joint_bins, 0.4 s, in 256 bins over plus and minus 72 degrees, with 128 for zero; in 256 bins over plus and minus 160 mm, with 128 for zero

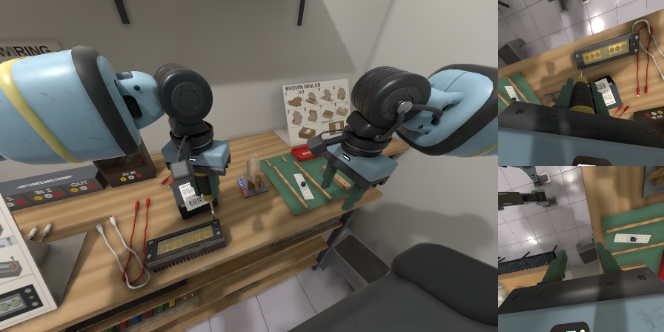R joints 133 71 -85 132 -72 101 -27, 354 -303 191, 0 0 -100, 100 -1 0, 55. L joints 135 7 -92 88 108 -90 50, 463 -35 195, 1 -1 -100, 51 86 -1, 29. Torso joints 407. Base. Head -21 39. Camera 193 -31 473, 72 -28 -63, -36 -93 0

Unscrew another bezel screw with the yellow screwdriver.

128 128 128 128 128 128 128 128 137 127 118 127 137 136 216 0 127 128 128 128 128 128
